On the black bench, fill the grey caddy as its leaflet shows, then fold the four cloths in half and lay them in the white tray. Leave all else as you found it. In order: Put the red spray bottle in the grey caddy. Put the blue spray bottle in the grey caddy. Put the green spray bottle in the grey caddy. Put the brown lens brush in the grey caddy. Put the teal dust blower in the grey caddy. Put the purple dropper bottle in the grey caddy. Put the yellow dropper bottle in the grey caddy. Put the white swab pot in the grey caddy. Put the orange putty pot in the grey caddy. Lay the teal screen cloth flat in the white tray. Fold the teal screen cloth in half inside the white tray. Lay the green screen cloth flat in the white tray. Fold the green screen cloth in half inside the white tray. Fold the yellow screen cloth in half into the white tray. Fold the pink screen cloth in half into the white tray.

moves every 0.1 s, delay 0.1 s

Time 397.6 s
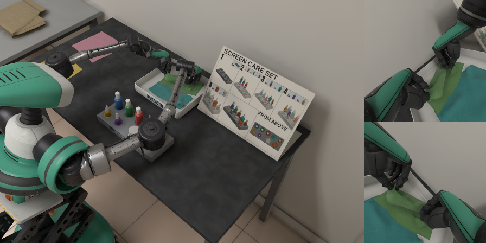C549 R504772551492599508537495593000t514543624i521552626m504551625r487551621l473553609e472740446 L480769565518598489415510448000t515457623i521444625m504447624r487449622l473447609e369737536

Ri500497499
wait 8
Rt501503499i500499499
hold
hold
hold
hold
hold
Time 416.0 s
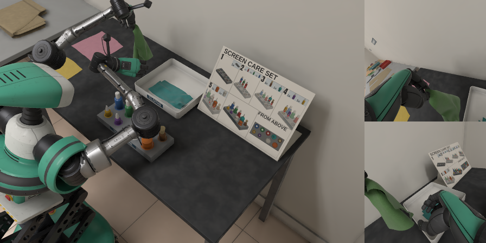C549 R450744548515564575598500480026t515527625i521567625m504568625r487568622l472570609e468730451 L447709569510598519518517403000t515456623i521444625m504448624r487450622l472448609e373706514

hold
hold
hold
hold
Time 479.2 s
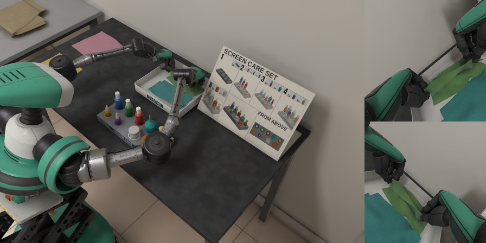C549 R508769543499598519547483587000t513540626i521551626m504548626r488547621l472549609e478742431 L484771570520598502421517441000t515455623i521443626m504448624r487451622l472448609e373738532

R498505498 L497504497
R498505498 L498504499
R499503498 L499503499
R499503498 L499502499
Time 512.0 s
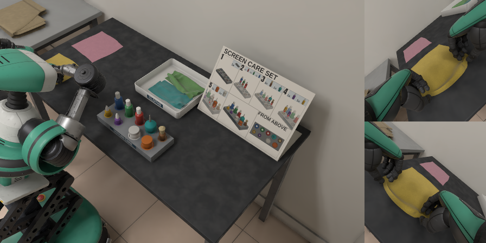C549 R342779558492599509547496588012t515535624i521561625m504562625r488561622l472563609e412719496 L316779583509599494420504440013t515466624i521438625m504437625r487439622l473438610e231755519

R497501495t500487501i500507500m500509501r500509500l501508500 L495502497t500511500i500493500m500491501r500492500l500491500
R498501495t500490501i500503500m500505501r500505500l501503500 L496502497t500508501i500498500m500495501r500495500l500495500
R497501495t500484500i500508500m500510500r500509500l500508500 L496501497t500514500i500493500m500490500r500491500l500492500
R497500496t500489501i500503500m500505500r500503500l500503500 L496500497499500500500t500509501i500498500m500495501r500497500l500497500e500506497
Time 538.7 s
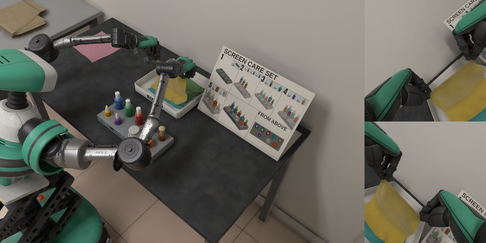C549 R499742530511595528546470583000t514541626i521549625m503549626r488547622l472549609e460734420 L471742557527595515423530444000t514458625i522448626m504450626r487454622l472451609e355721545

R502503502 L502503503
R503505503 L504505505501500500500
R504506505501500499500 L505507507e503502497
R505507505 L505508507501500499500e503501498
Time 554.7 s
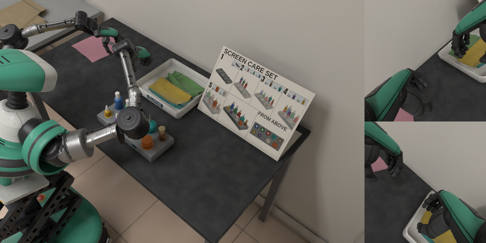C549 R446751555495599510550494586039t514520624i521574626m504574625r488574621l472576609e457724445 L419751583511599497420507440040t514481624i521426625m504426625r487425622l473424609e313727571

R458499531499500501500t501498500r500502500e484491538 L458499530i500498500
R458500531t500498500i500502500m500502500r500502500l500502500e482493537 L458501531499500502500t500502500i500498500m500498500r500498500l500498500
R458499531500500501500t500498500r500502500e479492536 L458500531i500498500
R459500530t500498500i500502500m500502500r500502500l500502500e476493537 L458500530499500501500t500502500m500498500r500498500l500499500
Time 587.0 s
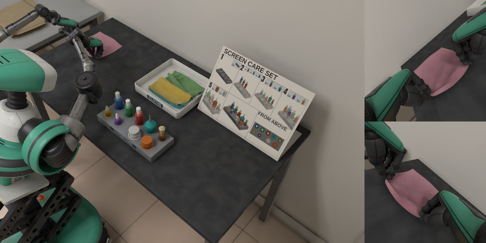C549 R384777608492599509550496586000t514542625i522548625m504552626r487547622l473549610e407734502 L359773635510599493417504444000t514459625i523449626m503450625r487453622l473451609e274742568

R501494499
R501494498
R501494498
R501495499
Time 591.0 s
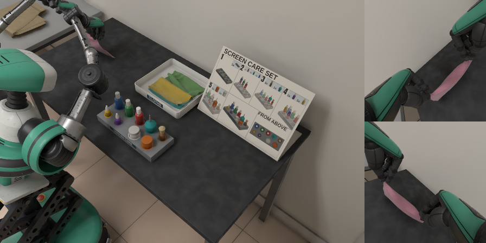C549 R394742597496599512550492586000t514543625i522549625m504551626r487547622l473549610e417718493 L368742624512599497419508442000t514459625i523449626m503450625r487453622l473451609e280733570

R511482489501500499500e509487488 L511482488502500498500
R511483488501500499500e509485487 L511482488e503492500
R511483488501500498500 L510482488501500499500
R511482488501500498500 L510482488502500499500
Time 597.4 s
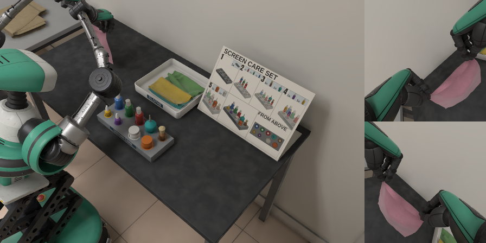C549 R412723582502598518549484586000t514543625i522549625m504551626r487547622l473549610e431709479 L385723609517598503420516442000t514459625i523450626m503450625r487453622l473451609e288725570

R522498485 L521497485
R522497484e515500482 L521497485501500499500
R522497484 L521498486501499499500
R522498485500500499500 L522498486
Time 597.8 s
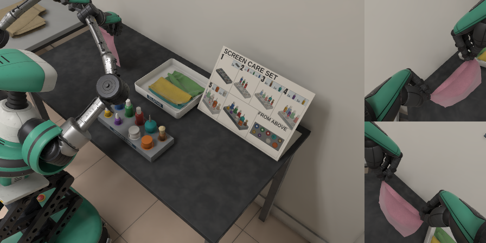C549 R421722575503598519549482585000t514543625i522549625m504551626r487547622l473549610e438710472 L394722603518598505420517442000t514459625i523450626m503450625r487453622l473451609e294722570

R521498485501500499500 L521497485501500499500
R521498484501500499500 L520497485501500499500
R521498484 L521498484501500499500e513494498
R521498484500500499500 L521498485501500499500e513492497
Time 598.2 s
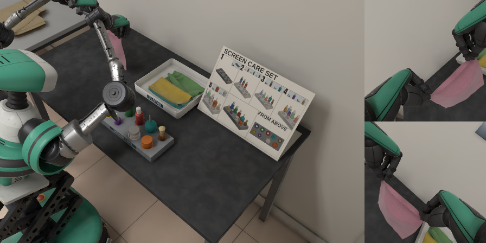C549 R431721569504598520549480585000t514543625i522549625m504551626r487547622l473549610e444712465 L403721597519598506421519442000t514459625i523450626m503450625r487453622l473451609e300720570

R522498484 L521498485501500499500
R522498483501500499500 L521499484501500499500
R523499483e511505478 L522499483502500499500
R522499482501500499500e509502479 L522499483
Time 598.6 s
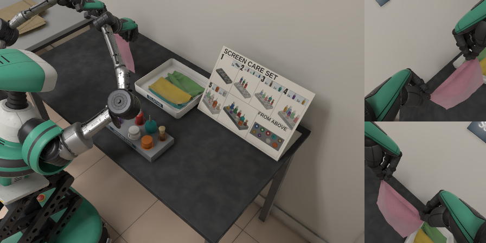C549 R439721563505598521549479585000t514543625i522549625m504551626r487547622l473549610e449714457 L411721591520598507421521442000t514459625i523450626m503450625r487453622l473451609e306718569

R522498481 L522498483501499499500
R522499481501500499500 L521498483501499498500
R523500482501500499500 L521499483
R523499482 L522500483502500499500
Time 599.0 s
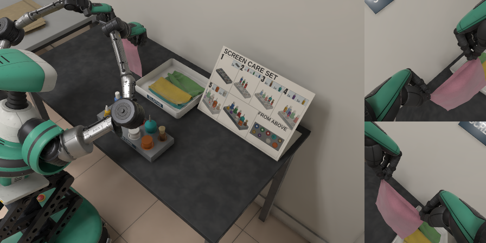C549 R450721555507597523548477584000t514543625i522549625m504551626r487547622l473549610e453716449 L422720583522597509422523442000t514459625i523450626m503450625r487453622l473451609e314716567

R522499482501501499500 L522499483
R522499481 L521499483501500499500e517493492
R522500481501500499500 L521499482501500499500
R522500481501500499500 L521499482502500499500
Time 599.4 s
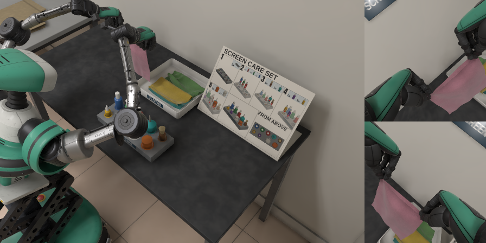C549 R459720548508597524549475584000t514543625i522549625m504551626r487547622l473549610e456719441 L430720577522597511422524442000t514459625i523450626m503450625r487453622l473451609e321714564

R522500482500500499500 L521500482
R520499483500500499500 L520500484501500499500
R518500484 L518500485
R516500485e501504485 L516500486
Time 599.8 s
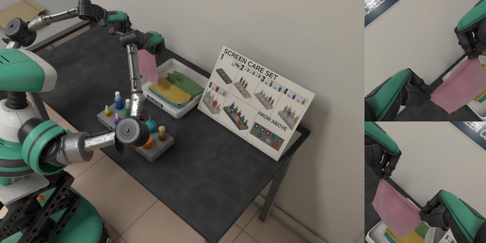C549 R469720540509596525548473583000t514543625i522549625m504552626r487547622l473549610e458722434 L440720569524596513422526443000t514459625i523450626m503450625r487453622l473451609e330712560

R516500486e500502486 L515500487e513496490
R515500487 L514500487
R515500487 L514500487
R514500486 L514500486
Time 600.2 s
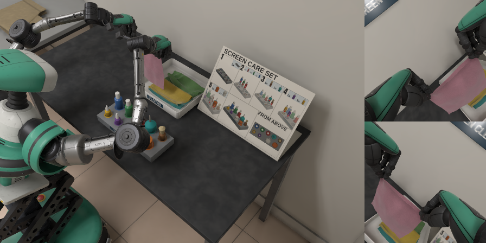C549 R476721534510596525548473584000t514543625i522549625m504552626r487547622l473549610e458724428 L447721563524596513422527443000t514459625i523450626m503450625r487453622l473451609e336711556

R515500486 L514500487
R515500486 L515500487
R514501486 L515501487
R514501486 L514501487
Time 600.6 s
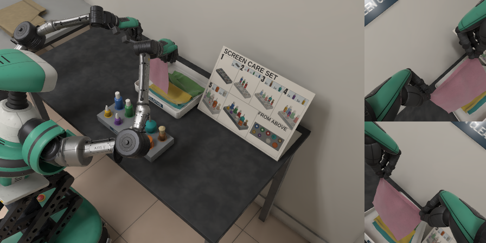C549 R482721528510596525548473583000t514543625i522549625m504552626r487547622l473549610e459726424 L453721558524596513422527443000t514459625i523450626m503450625r487453622l473451609e342710551

R515500487 L514500487
R515500487 L514500487
R514501487 L514500487
R511500489 L511500489
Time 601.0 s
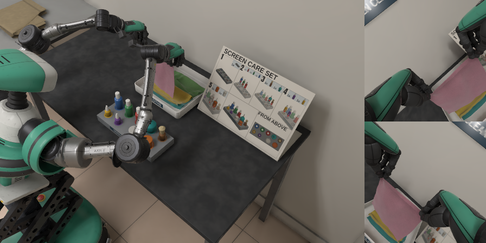C549 R489721523510596525548473583000t514543625i522549625m504552626r487547622l473549610e459728421 L459721552524596513422527443000t514459625i523450626m503450625r487453622l473451609e348711546

R508499492 L508500492
R504499496 L504500496
hold
hold
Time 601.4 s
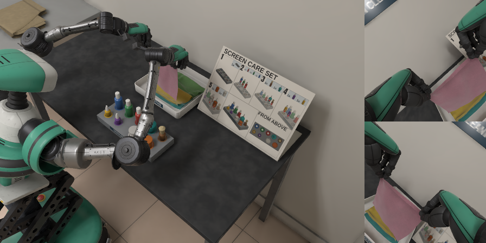C549 R492721520510596525548473583000t514543625i522549625m504552626r487547622l473549610e459729419 L462721549524596513422527443000t514459625i523450626m503450625r487453622l473451609e352711542

hold
hold
hold
hold
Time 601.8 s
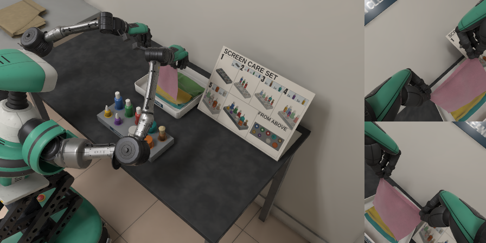C549 R492721520510596525548473583000t514543625i522549625m504552626r487547622l473549610e459729419 L462722549524596513422527443000t514459625i523450626m503450625r487453622l473451609e352711542

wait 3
R501502500 L499501499e498497500
R502505501501500500500 L499504499
R503508502 L498507498
R503509503501500499500e499501495 L497510497500499499500
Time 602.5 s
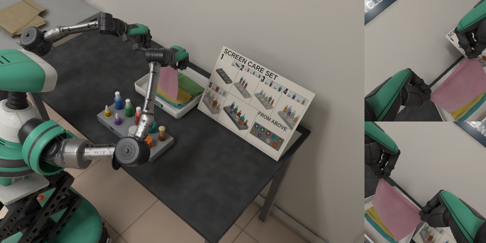C549 R492723521510596526548473583000t514543625i522549625m504552626r487547622l473549610e459730419 L462723549524596513422527443000t514459625i523450626m503450625r487453622l473451609e351710542

R504511503 L498511497501500499500
R504510503 L498510497
R504510503 L500509499
R504509503501500499500 L501509501501500500500
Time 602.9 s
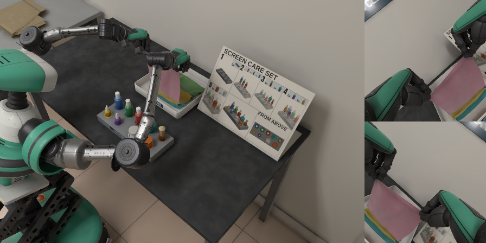C549 R494727522511596527548472583000t514543625i522549625m504552626r487547622l473549610e459730418 L461727548525596514423528443000t514459625i523449626m503450625r487453622l473451609e350712545

R504507504 L503508503501500499500
R503506504501500499500 L504506505
R503506504501500499500 L504506507501500499500
R503506504 L505506507
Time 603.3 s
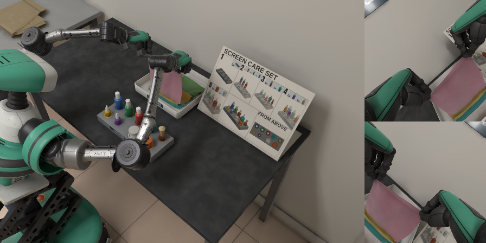C549 R495731524512595528548470583000t514543625i522549625m504552626r487547622l473549610e459732418 L463731550526595515423530443000t514459625i523449626m503450625r487453622l473451609e350713546

R504505504501500499500 L506505507501500499500
R504505504 L506505507
R504505504501500499500 L505506507501500499500
R503506505501500499500 L505506507
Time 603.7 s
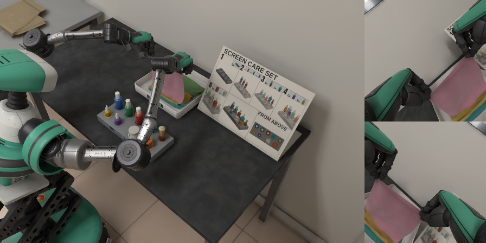C549 R497733526513595529547469582000t514543625i522549625m504552626r487547622l473549610e459733418 L466733553527595516423531444000t514459625i523449626m503450625r487453622l473451609e351715546

R503506505501500499500 L505506507501500499500
R504506504501500499500 L505506506501499499500
R504506504 L506506506501499499500
R504507504501500499500 L506507506501500499500
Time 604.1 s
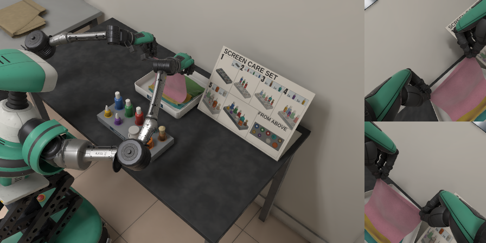C549 R499736528514594530547467582000t514543625i522549625m504552626r487547622l473549610e459734419 L468736556528594517424533444000t514459625i523449626m503450625r487453622l473451609e353717546

R504507504 L505507507
R504506504501500499500 L505506507501500499500
R503504503 L504505505e501501499
R502504502 L503504503501500499500e500500500
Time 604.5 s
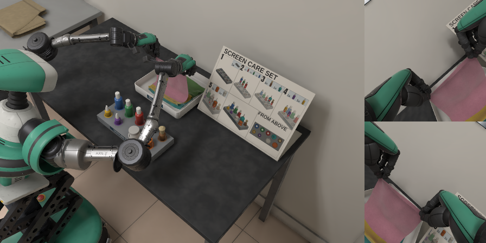C549 R500739530515594531546465582000t514543625i522549625m504552626r487547622l473549610e460735419 L471739558529594519424534444000t514459625i523449626m503450625r487453622l473451609e354720545

Le500500500
hold
hold
hold
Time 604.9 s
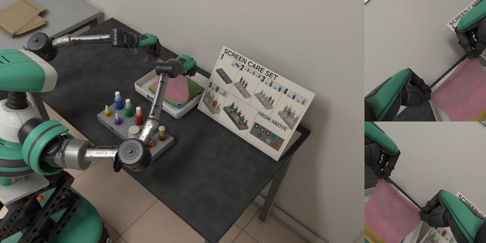C549 R501740530515594531546465582000t514543625i522549625m504552626r487547622l473549610e460735419 L471740559530594519425535445000t514459625i523449626m503450625r487453622l473451609e354720545

L499499500
hold
hold
L499499501
hold
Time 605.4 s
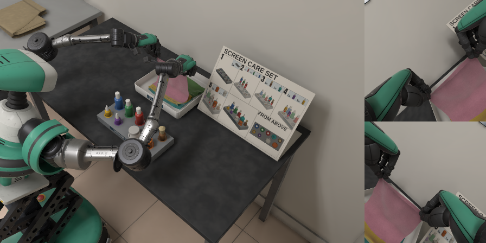C549 R501740530515594531546465582000t514543625i522549625m504552626r487547622l473549610e460735419 L471740559530594519425535445000t514459625i523449626m503450625r487453622l473451609e354720545

hold
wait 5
R501501501501500499500 L501501501
R503503503 L502503503501500500500
R504506504 L504506505
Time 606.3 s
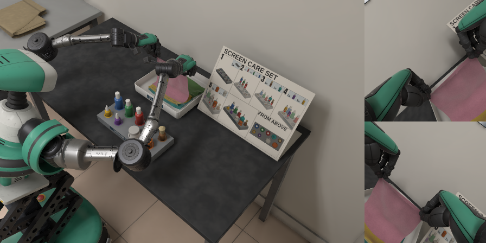C549 R501740531516593532546464581000t514543625i522549625m504552626r487547622l473549610e460735419 L471740560530594519425535445000t514459625i523449626m503450625r487453622l473451609e354720545

R505507505501500499500 L505507506501500499500
R505507506 L506507507
R505507506501501499500 L506507507501500499500
R505507506 L505508507501500499500
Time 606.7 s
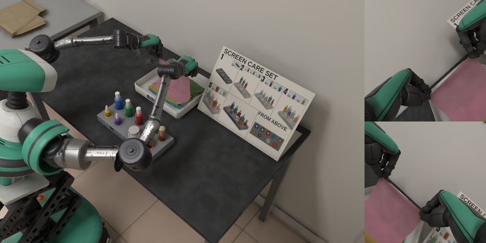C549 R503743533516593533546463581000t514543625i522549625m504552626r487547622l473549610e460736421 L474743562530593520425537445000t514459625i523449626m503450625r487453622l473451609e356722545

R505508506501500499500 L505508507501500499500
R505508506 L505508507501500499500
R505508506501500499500 L506508507502500499500
R506507506502500499500 L506507507
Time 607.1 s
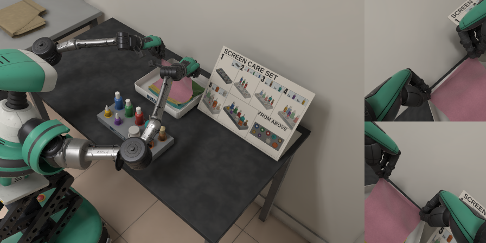C549 R505747536517592534546462580000t514543625i522549625m504552626r487547622l473549610e461737422 L476747565532592522425538446000t514459625i523449626m503450625r487453622l473451609e357724544

R506507506502500498500 L505507507501500499500
R505507506 L505508507501500498500
R504507506 L505508507
R504507505501500499500 L504507506501500499500
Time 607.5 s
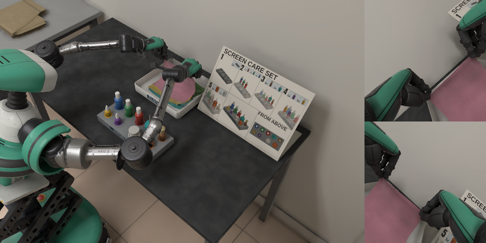C549 R508750539519591536545459580000t514543625i522549625m504552626r487547622l473549610e461738424 L479750568533591523426541446000t514459625i523449626m503450625r487453622l473451609e359727543

R503507503 L503507503
R502506501 L502506502
R501505500 L501505501
R499505498499500501500 L499505499
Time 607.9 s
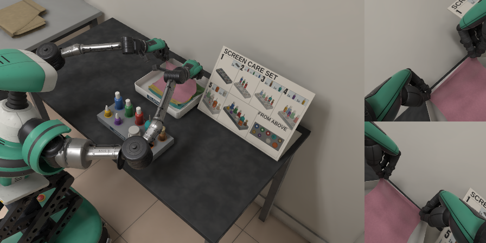C549 R509753540520591537544458579000t514543625i522549625m504552626r487547622l473549610e461739425 L480753570534591524426541447000t514459625i523449626m503450625r487453622l473451609e361729542

R497506496 L496505497499500501500
R494505494498500502500 L494505495497500502500
R493505492497500503500 L493504493497500503500e497495503
R493504492496500503500 L493504492497500503500
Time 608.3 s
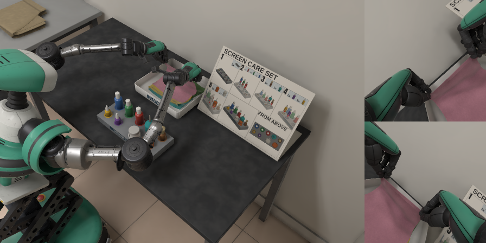C549 R507756538517592534545461580000t514543625i522549625m504552626r487547622l473549610e461740424 L479756568532592521425538446000t514459625i523449626m503450625r487453622l473451609e360730543

R493504492496500503500 L493503492497500503500
R493505492497500503500 L493505492496500503500
R493505493497500503500 L493506493496500504500
R494506493496500503500 L494506494496500504500
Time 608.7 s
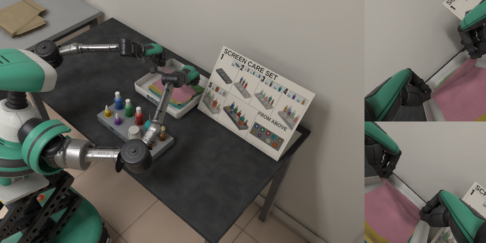C549 R505758535514594530547467582000t514543625i522549625m504552626r487547622l473549610e461740422 L476758565529594518424533444000t514459625i523449626m503450625r487453622l473451609e358729545

R495506494496500503500 L495506494496500503500
R495507494496500503500 L495507494497500503500
R495508495496500504500 L495508494497500504500
R495508495496500504500 L495508495496500504500
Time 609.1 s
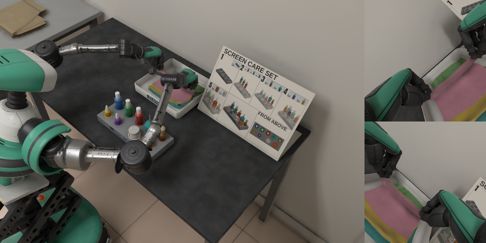C549 R502761532509597524548474584000t514543625i522549625m504552626r487547622l473549610e461740421 L473761562523597512423526442000t514459625i523449626m503450625r487453622l473451609e358729546

R496508495496500503500e500497500 L495507495496500503500
R496507496496500503500 L496507496496500503500
R497505496497500503500 L497506497496500503500
R498505497497500503500 L498506497497500503500
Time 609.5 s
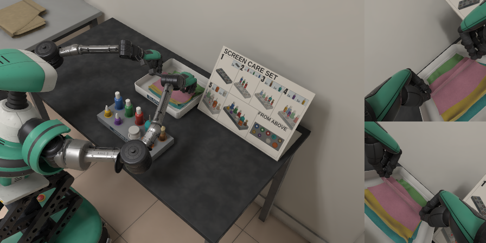C549 R500764530505598520549481585000t514543625i522549625m504552626r487547622l473549610e461739421 L472764560519598507422519441000t514459625i523449626m503450625r487453622l473451609e358730546

R498506497497500503500 L498506497497500503500
R498505498497500503500 L498505498497500503500
R499503499497500502500 L498503499498500502500
R499501500
